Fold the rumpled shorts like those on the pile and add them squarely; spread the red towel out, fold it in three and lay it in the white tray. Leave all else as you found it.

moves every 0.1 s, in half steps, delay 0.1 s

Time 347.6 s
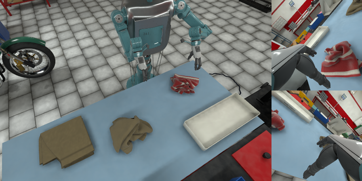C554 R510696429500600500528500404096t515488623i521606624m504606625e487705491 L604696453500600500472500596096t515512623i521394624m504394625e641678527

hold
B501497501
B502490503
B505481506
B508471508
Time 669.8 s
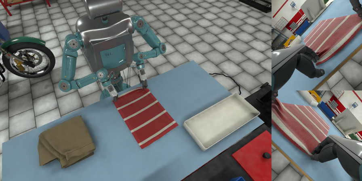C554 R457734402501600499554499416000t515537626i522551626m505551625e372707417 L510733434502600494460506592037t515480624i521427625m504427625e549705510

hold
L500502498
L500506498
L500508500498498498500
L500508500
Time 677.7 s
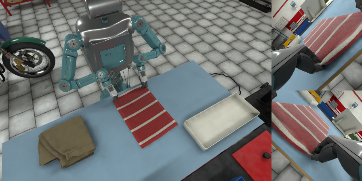C554 R457734402501600499554499416000t515537626i522550626m505551625e372706417 L511734431502600494460506591004t515466626i521447626m504446626e549705509

Lt501486496i499510497m500504498
Lt503475491i498517494m501506496
Lt504467486i497522490m501509495
Li498522490m501510495
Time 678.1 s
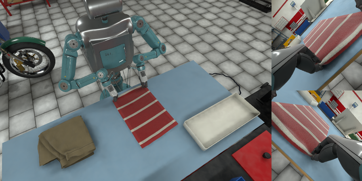C554 R457734402501600499554499416000t515537626i522550626m505551625e372706417 L511734431502600495460506591001t515464625i521450626m505447625e549705509

hold
Lt503468486i497520490
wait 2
R500500498 L500500500504500500500
R502492498 L500490500
R502480496 L502478498504500502500
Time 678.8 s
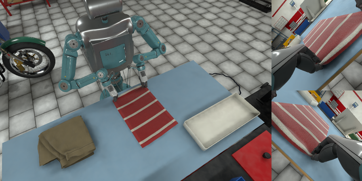C554 R456734402501600499554499416000t515538625i522550626m505551625e372706416 L511734432502600496460505591001t516464625i522449626m505447625e548705508

R504468496498502500500 L504468496504500502500
R504462494 L504464492
R504458492500500502500 L505462490504500500500
R505458490502500502500e524488473 L507460488504500502500
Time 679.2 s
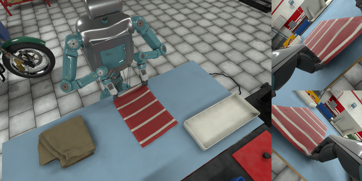C554 R457727401500600498554498416000t515539625i522550626m505551625e375706415 L511727431501600498460502592001t516464625i522449626m505447625e549705505

R507458488 L507462486
R507462486502500500500 L509466485502500500500e508486468
R507466486 L509470485504500500500
R505474490 L509476487
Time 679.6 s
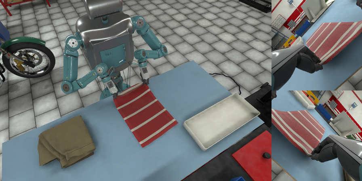C554 R459719398500600500554500416000t515539625i522550626m505551625e380704410 L513719428501600500460500592000t516464625i522449626m505447625e550703498

R504480492 L507482488
hold
hold
R500500500
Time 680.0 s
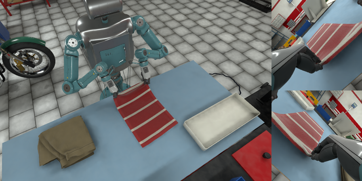C554 R459715397500600500554500416000t515539625i522550626m505551625e383703407 L514716426500600501460499592000t516464625i522449626m505447625e550701494

hold
L500500500
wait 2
R504496492502500502500 L502498494
R509492485504500502500 L507496486502500502500
R513488477504500502500 L511496481504498502500
R516486471504498502500 L513496477504498502500
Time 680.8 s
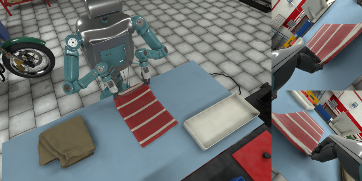C554 R460714395499600502554502416000t515539625i522550626m505551625e386701406 L515716424499600502460498592000t516464625i522449626m505447625e550701492

R518486467504498502500 L516496473504496502500
R520486463506498502500 L518496469506496504500
R522492461506498502500 L518498469506496504500
R523498459506498504500 L520500467506496502500
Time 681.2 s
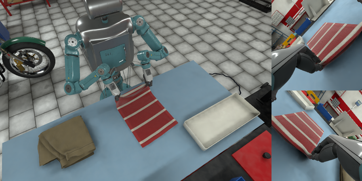C554 R464711388497600506555507417000t515539625i522550626m505551625e391699402 L518715418497600506457493590000t516464625i522449626m505448625e550699488

R523502459506500504500 L518504469506496502500
R525504459506500504500 L520504467506496502500
R525506459506498504500 L520506467506494504500
R525508459506498502500 L520508469506494504500
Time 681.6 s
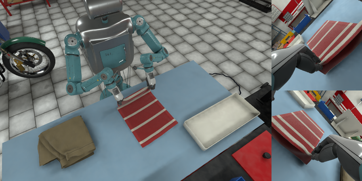C554 R469712379493599510555512418000t515539625i522550626m505551625e396695399 L522716412495599511455488588000t516464625i522449626m505448625e549698483

R522510461506500502500 L518510471506496502500
R522512461506500504500 L518512471506496502500
R522514463506498504500 L518514471506496504500
R520518465506498504500 L518516473506496504500
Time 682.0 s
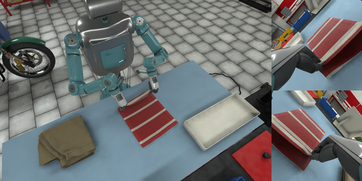C554 R474713372490598514555517419000t515539625i522550626m505551625e400693398 L526717406492599514452483586000t516464625i522449626m505448625e548696480

R520524467504498502500 L516518475506494502500
R518528469504498502500 L513522477506494502500
R518532469506500504500 L513526477506496504500
R518532469506500504500 L515526479506496504500
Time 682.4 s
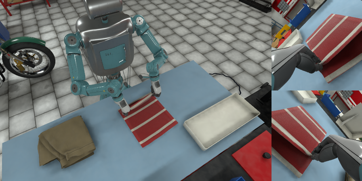C554 R478719365487597519556523421000t515539625i522550626m505551625e407691397 L529722400488597519449477583000t516464625i522449626m505448625e546695475

R518534473504498504500 L513524479504496502500
R516534475504498502500 L511524481504496502500
R513532477504500502500 L511524483504498502500
R511530481 L511524487504498502500
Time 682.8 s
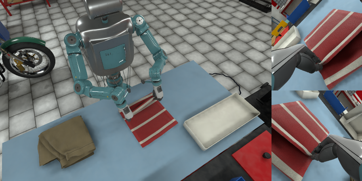C554 R482725360484596522556527422000t515539625i522550626m505551625e411689397 L532727397485596522448473581000t516464625i522449626m505448625e545695473

R509524485 L507520490
R507518488500500500500 L504514492
R502510494 L502506496500500500500
L502502498
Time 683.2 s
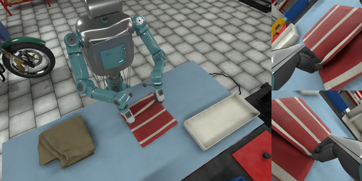C554 R483731356483596524556529422000t515539625i522550626m505551625e414688397 L533731394484596524447471580000t516464625i522450626m505448625e544695472

hold
hold
R502500498498500500500t504532485 L502500498498500498500t503469486i497520491
R502500496494500496500t502520491i498491495m500500498 L502500496494500496500t502480492i498509496m500500498
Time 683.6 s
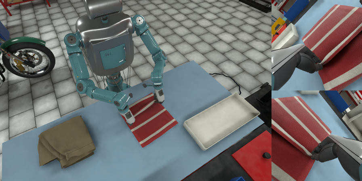C554 R484731356483596524556529422000t515539625i522550626m505551625e414688397 L533731394484596524447471580000t516464625i522450626m505448625e544695472

R502500494492500494500t501496498i499513501m499515500 L502500496492500496500t500502498i499489500m499486500
R502498494492502494500t500480499i500523500m500520501 L502498496490500495500t500517499i500477501m499479501
R504498494492502496500t501475500i499525500m500524501 L504498496490500495500t501520499i500473499m500481501
R504500496492500496500t500477500i499519498m500515500 L502500496492500496500t500520500i500479498m500485500
